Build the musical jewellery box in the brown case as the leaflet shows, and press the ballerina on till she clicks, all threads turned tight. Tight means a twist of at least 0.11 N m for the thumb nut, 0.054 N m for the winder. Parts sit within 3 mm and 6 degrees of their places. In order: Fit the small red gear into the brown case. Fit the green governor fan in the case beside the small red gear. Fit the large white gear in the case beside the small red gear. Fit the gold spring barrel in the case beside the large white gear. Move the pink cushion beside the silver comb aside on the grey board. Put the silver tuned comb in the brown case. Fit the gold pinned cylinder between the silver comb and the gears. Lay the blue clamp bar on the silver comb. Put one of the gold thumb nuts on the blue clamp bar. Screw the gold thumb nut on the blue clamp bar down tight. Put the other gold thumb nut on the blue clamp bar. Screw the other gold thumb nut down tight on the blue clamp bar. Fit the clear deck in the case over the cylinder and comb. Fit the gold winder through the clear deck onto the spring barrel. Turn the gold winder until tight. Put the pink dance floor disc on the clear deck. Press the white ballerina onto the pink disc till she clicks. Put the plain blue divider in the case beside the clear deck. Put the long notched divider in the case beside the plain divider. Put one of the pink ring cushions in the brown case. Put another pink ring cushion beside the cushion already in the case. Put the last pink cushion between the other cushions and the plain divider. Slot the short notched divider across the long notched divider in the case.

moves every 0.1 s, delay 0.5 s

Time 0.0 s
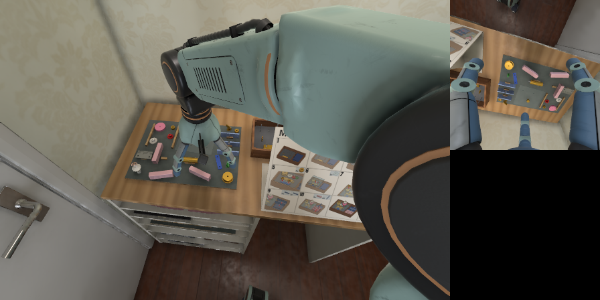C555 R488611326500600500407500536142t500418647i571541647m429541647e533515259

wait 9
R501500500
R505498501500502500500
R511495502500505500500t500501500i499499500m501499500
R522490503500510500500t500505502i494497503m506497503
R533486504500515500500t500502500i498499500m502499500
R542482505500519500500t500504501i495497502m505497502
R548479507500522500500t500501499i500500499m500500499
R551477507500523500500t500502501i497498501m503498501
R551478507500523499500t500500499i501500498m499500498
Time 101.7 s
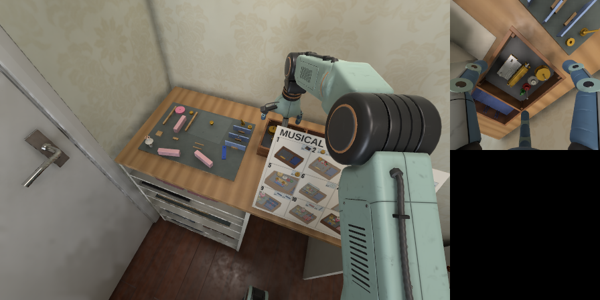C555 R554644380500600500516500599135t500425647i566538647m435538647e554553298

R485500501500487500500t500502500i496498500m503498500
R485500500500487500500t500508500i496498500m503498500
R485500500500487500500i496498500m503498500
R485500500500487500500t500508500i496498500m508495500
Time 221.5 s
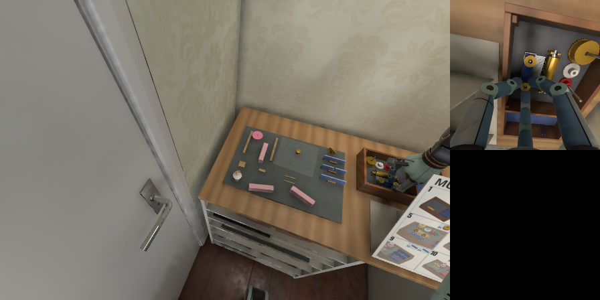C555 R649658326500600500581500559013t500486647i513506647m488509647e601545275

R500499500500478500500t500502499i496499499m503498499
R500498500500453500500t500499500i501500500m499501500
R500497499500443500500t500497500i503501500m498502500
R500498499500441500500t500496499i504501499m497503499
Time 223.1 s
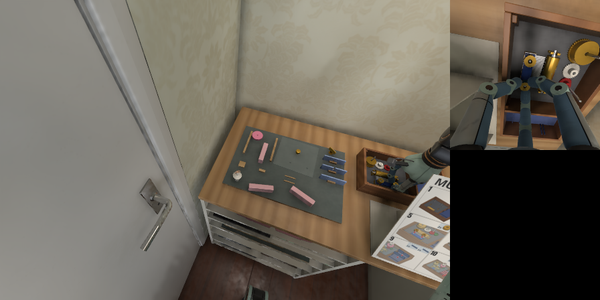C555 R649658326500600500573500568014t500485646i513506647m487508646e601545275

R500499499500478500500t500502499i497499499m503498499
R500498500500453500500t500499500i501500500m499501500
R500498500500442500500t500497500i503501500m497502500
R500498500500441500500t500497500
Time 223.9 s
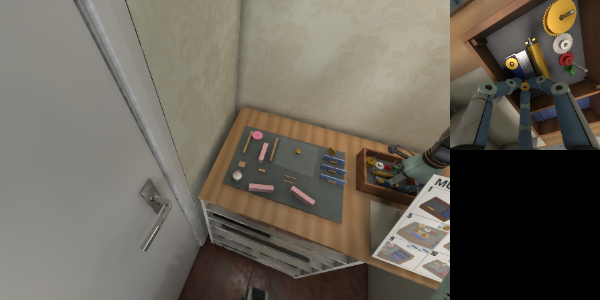C555 R649658326500600500590500544017t500484646i514507647m486509646e600544275

R500501500499523500500t500502499i497499499m502499499
R500501500500545500500t500505497i493496496m506497496
R500501500500556500500t500508496i489494494m510493494
R500501500500559500500t500510495i487494492m512492493
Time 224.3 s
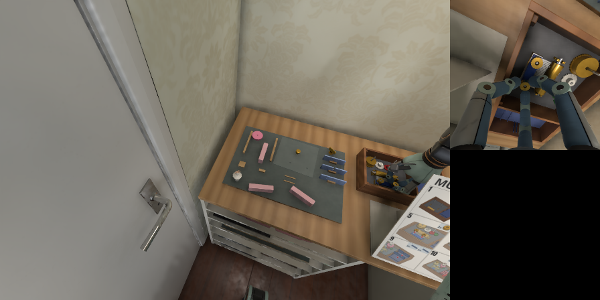C555 R649658326500600500540500592017t500484647i514507647m485509647e601544275

R500501500500559500500i487495493m511492494
R500500499500556500500
R500500499500535500500
R500500500500513500500
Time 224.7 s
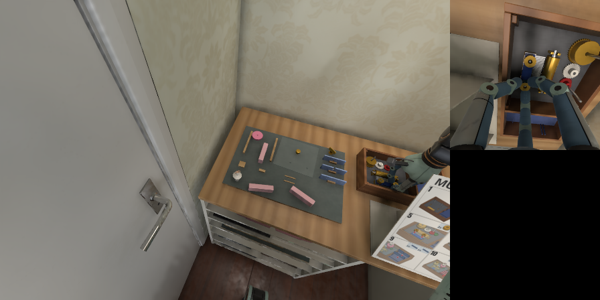C555 R649658326500600499581500559014t500486647i513506647m487508647e601545276

hold
Rt500507497i489496495m508493495
Rt500506497i490497495m507494496
hold
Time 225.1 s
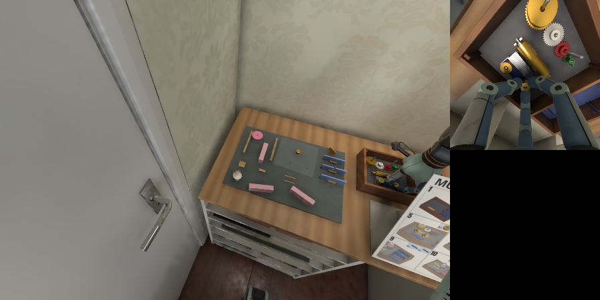C555 R649658326500600499600500492013t500486646i513506647m488508646e601545276

R500500499500496500500t500505498i493498497m505495497
R500499499500475500500t500502499i497499499m502498499
R500498500500453500500t500499500i501500500m499501500
R500498500500442500500t500497500i503501500m498502500
R500498500500440500500t500496500i504501500m497503500
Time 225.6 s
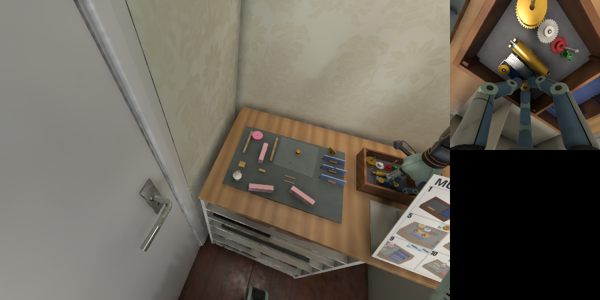C555 R649658326500600499599500488013t500486647i513506647m487508646e601545276

R500499500500440500500
R500502500500445500500t500505500i494498500m504497500
R500503500500468500500t500506500i494498500m504497500
R500502500500494500500t500506500m504496500
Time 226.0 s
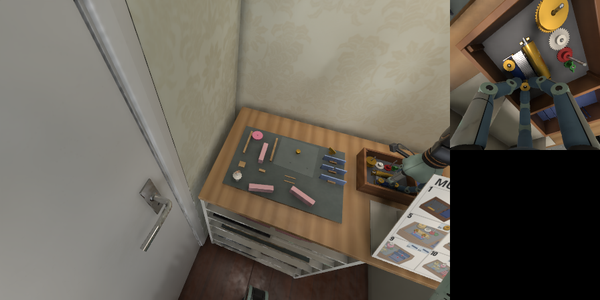C555 R649658326500600499597500523015t500485647i514508647m486508647e601545275

R500501500500523500500t500502499i497499499m502499499
R500501500500545500500t500505497i493496496m506496496
R500501500500556500500t500508495i488494493m510494494
R500501500500559500500t500510495i487493492m511492493
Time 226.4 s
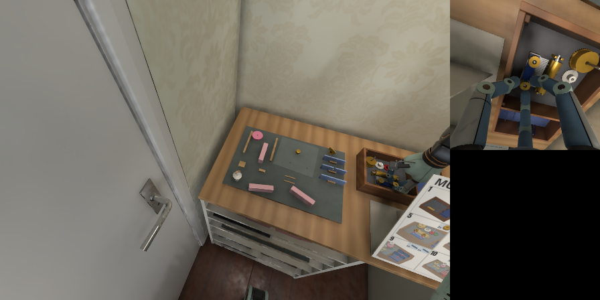C555 R649658326500600500546500589020t500482647i516508647m484510647e601545275

R500500500500559500500t500509496i487494493m511493494
R500500500500556500500
R500500500500535500500
R500500499500509500500t500506497i490496495m508495496
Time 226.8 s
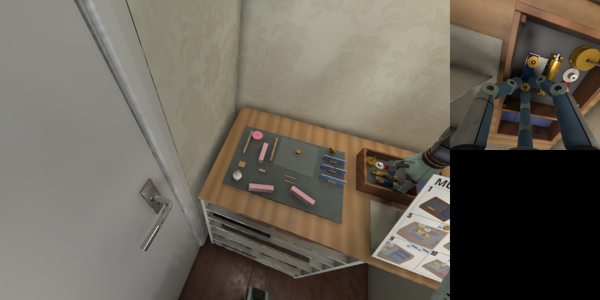C555 R649658326500600500566500575014t500485647i513507648m487509647e601545276

R500499499500478500500t500502499i497498499m503498499
R500498500500453500500t500499500i501500500m499501500
R500497500500442500500t500497500i503501500m497502500
R500497500500441500500t500496500i503501500m497502500
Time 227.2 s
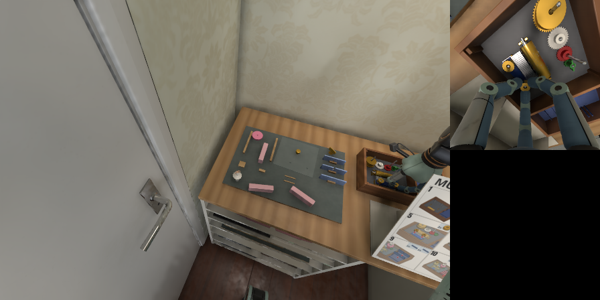C555 R649658326500600499600500499013t500486646i513506647m487508646e601545276

R500500500500441500500
R500502500500445500500t500505500i494498499m504497500
R500503500500467500500t500505500m504497500
R500502500500494500500t500505500m505497500
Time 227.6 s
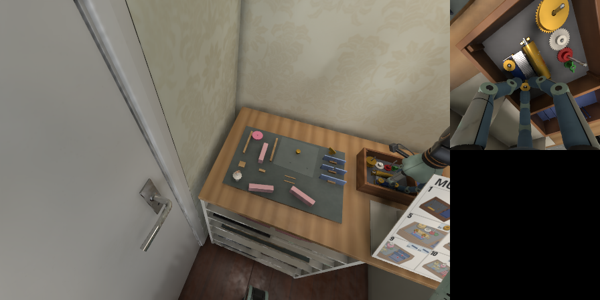C555 R649658326500600499597500524015t500485647i514507647m486508647e601545275

R500501500500523500500t500502499i498499499m502499499
R501502500500545500500t500505497i494496496m507496496
R500502500500556500500t500508496i489494494m510493494
R500501500500560500500t500509495i487494493m511493493
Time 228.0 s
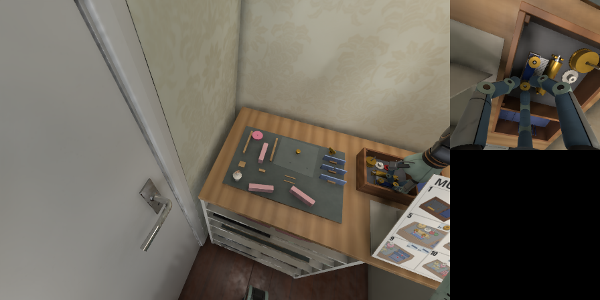C555 R649658326500600500546500589019t500483647i515508647m484509647e601544275

R500501500500561500500t500509496m510493494
R500501500500556500500
R500500500500535500500
R500500500500509500500t500506497i490496495m507495496
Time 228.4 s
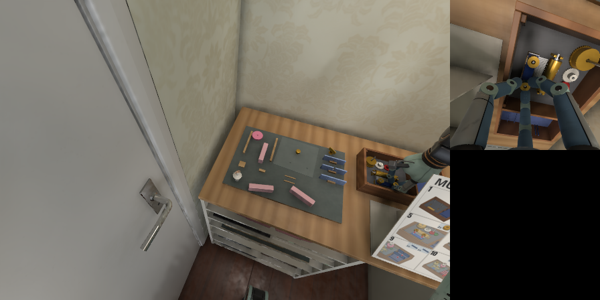C555 R649658326500600500565500576014t500485647i513507647m487508647e601545276

R500499500500477500500t500502499i497499499m502498499
R500498500500453500500t500499500i501500500m499501500
R500498499500443500500t500497500i503501500m498502500
R500498499500440500500t500497500i504501500m498502500
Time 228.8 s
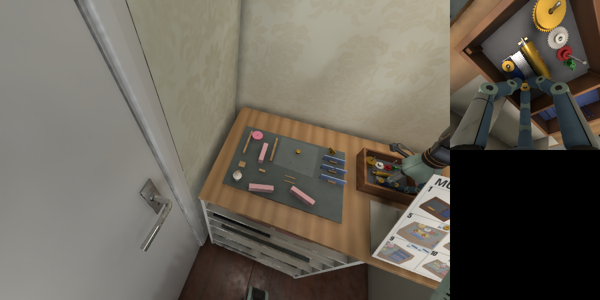C555 R649658326500600499600500499013t500486646i513506646m488508646e601545276

R500499500500441501500
R500502500500445501500t500505500i495498500m504497500
R500503500500467500500t500505500i495498500m504497500
R500502500500494500500t500505500i494498500m504497500
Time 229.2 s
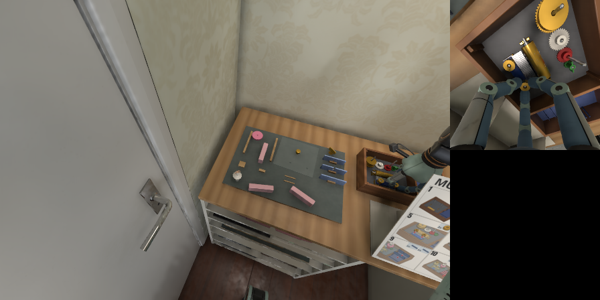C555 R649658326500600500594500534016t500485647i514508647m486508647e600544275

R500501500500523500500t500502499i497499498m502498499
R500501500500545500500t500505497i493496496m507496496
R500501500500556500500t500508495i489494493m511493493
R500501500500559500500i488494493
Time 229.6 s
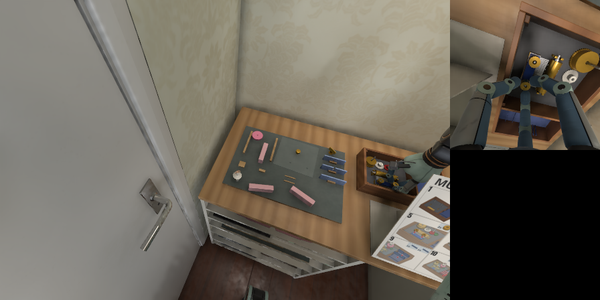C555 R649658326499600500546501589019t500483647i516508647m485509647e601545275

R500501500500559500500t500508496i488495494
R500500500500556500500i488496494
R500500500500535500500m509493495
R500500500500513500500
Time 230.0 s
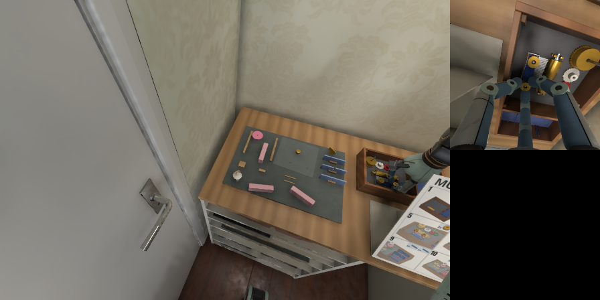C555 R649658326500600500574500567014t500486646i514506647m487508647e601545275

hold
hold
hold
R500500500500496500500t500506497i490498496m506494496
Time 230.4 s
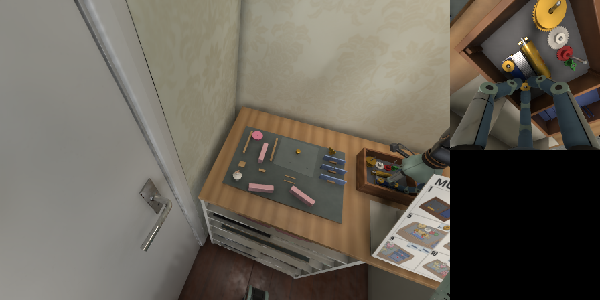C555 R649658326500600500600500492013t500486646i514506646m488508646e601545275

R500499500500475500500t500502499i497499499m502498499
R500498500500453500500t500499500i501500500m499501500
R500497500500442500500t500497500i503500500m498502500
R500497500500441500500t500497500i503500500
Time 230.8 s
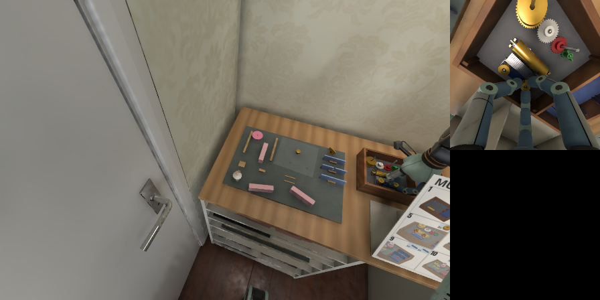C555 R649658326500600500599500487013t500486646i514506646m488508646e601545275

R500500500500441500500
R500502500500445500500t500504500i494499500m503497500
R500503500500466500500t500504500i494499499
R500502500500494500500t500504500i494499499
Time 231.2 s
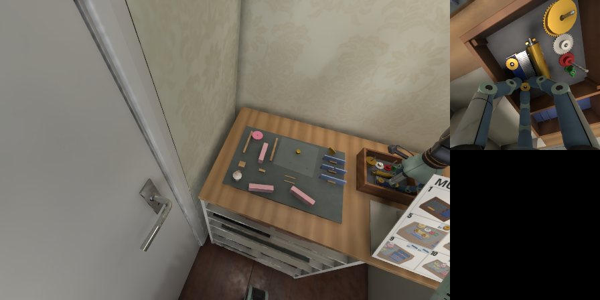C555 R649658326500600500594500534016t500485646i514507647m486508647e601545275

R500502500500524500500t500501499i497499498m502499498
R500501500500545500500t500504497i493496496m507496496
R500501500499555500500t500507496i489494494m511494494
R500501500500559500500t500508496i488494494
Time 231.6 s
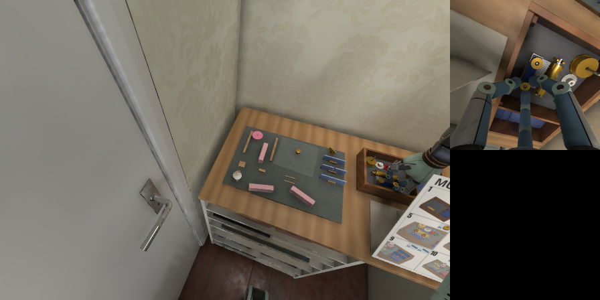C555 R649658326500600500538500593015t500485647i513507647m486508647e601545275

R500501500500559500500t500507497
R500500500500556500500
R500500500500535500500i488496494m509493495
R500500499500513500500
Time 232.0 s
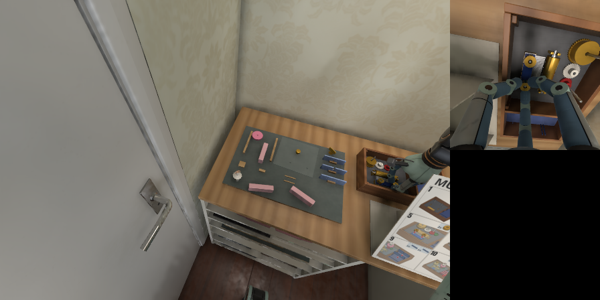C555 R649658326500600500574500567014t500485646i513506646m487508646e601545275

hold
hold
Rt500505498i491496496m507495496
Rt500502499i497499499m503498499
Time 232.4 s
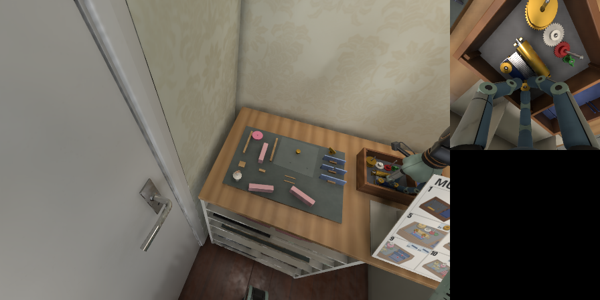C555 R649658326500600500599500490013t500486646i513506646m487508646e601545276

Rt500499500i501501500m499501500
Rt500497500i502502500m497502500
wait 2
R500500500500496500500
R500499500500475500500
R500498500500453500500
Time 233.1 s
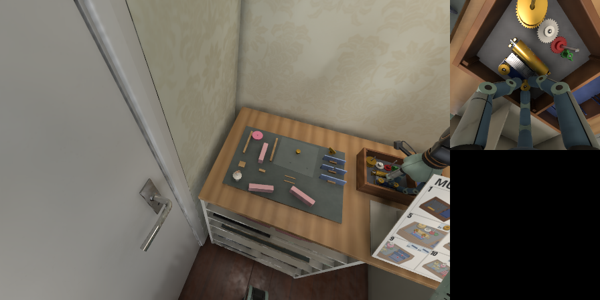C555 R649658326500600500599500488016t500484646i515507647m487508646e601545275

R500498500500443500500
R500498501500441500500
R500500501500440500500i501500500
R500502500500444500500t500503501i495498500m503498501
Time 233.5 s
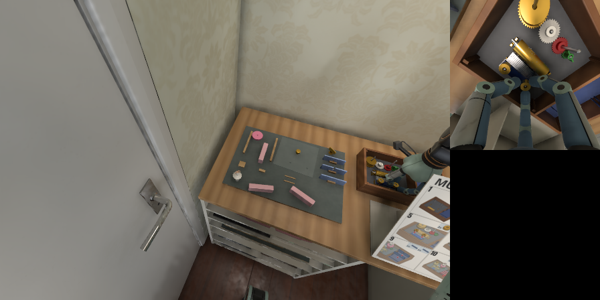C555 R649658326500600499600500495019t500483646i516508647m485509646e601545275

R500503500500467500500
R500502500500495500500t500504501i495498500
R500501500500523500500t500501499i498500499m501499499
R500501500500545500500t500505497i493497496m507496496
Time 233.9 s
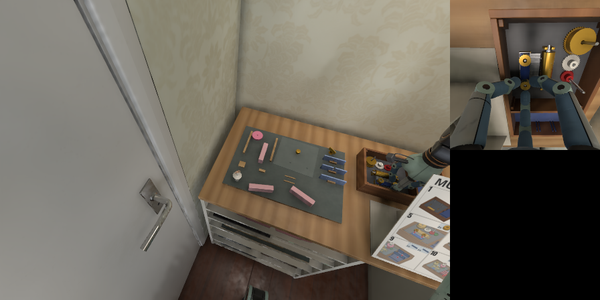C555 R649657326500600500571500571020t500483646i516508647m485510646e601544275

R501501500500556500500t500509495i487494493m512492493
R501501500500559500500t500512494i484492490m515490491
R500500499500559500500i484493491
R500500499500555500500
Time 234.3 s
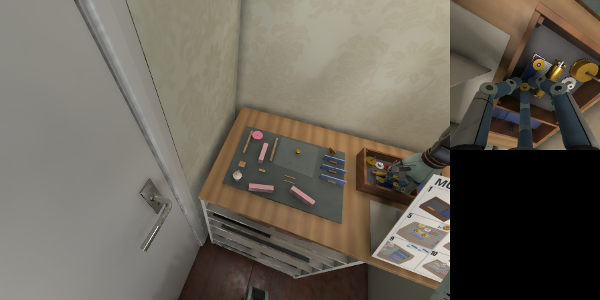C555 R649658326500600500544500590015t500485647i513507647m486509647e601545276

R500500500500535500500
Rm513491492
R500500499500502500500t500509496i486495493m511493494
Rt500507497i488496495m509494495
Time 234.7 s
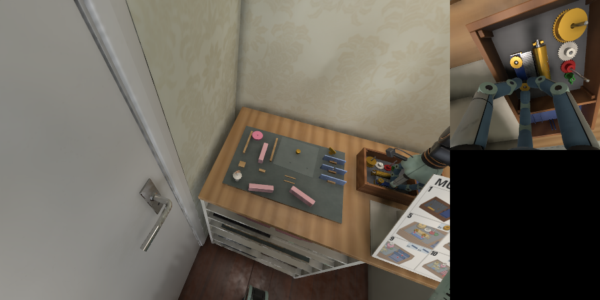C555 R649658326500600500596500529013t500486646i513505646m488508646e601545276

hold
Rt500504499i494498498m505497498
Rt500500499i500500499m499500500
R500500500t500498500i502501500m498501500
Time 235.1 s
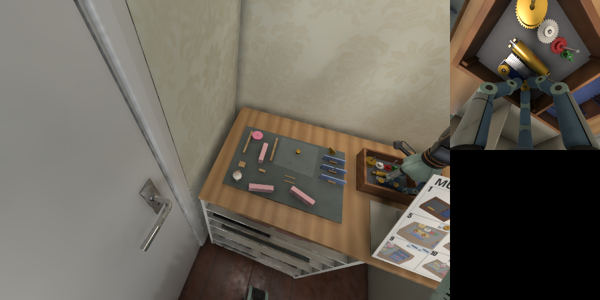C555 R649658326500600500599500488013t500486646i513506646m488508646e601545276

Rt500497499i502501499m497501499
Rt500498500m498501500
hold
R500499500500484500500
R500498500500460500500m498501500
R500498500500446500500i501502500m499500500
R500498500500442500500t500499500
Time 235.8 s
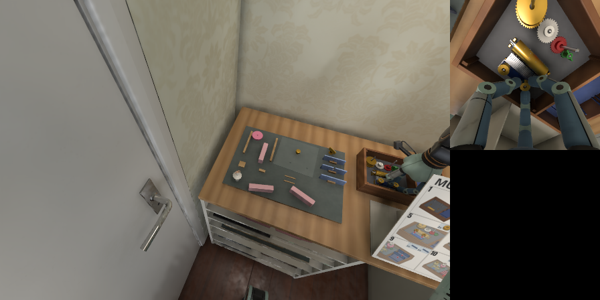C555 R649658326500600499599500487018t500483646i515507646m486509646e601545276

R500499500500441500500
R500501500500441500500t500500501i500501501m500500501
R500502500500457500500t500504501i497499501m503498501
R500503500t500504500i496499500
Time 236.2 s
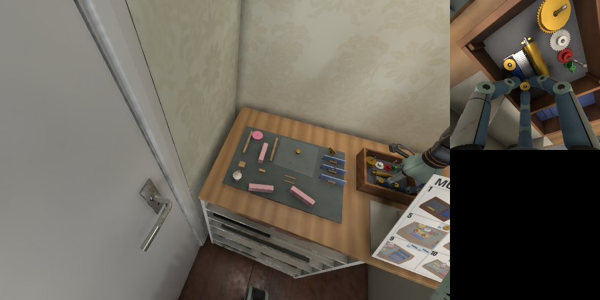C555 R649658326500600499593500536020t500482646i516507646m484510646e601545275

R500502500500512500500t500506500i495498500m505497500
R500501500500538500500t500501500i495497500m505497500
R500500500500552500500t500503499i497498499m504497498
R500501500500557500500t500507496i491496495m509494494
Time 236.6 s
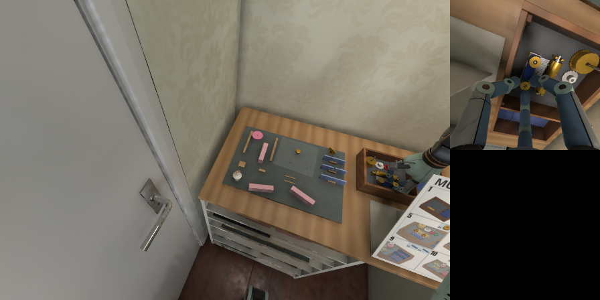C555 R649658326500600500545500590021t500482647i517509646m484510647e601544275

R500501500500559500500t500512493i485494490m514491490
R500500500500560500500t500512493i484493490m514490490
R500500502500544500500i482493490m511491492
R500500501500493500500m507495496
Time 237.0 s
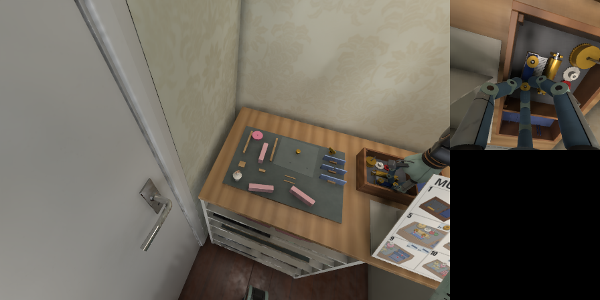C555 R649658326500600500568500573015t500485648i514507647m487508648e601545276

Ri481489490m509497495
Rt500510495m510498495
Ri487485491m512499494
hold
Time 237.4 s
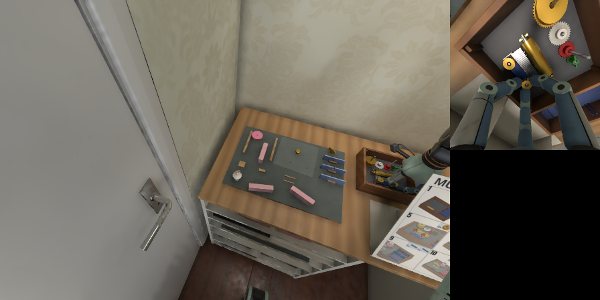C555 R649659326500600499600500498013t500485647i517509647m492504644e601545276

Rt500508497i488489494m509499496
R499500502t500503499i496495498m503500499
R499500503501497500500t500499500i500501500m499501500
R499499503501481500500t500497500i502501500m498502500
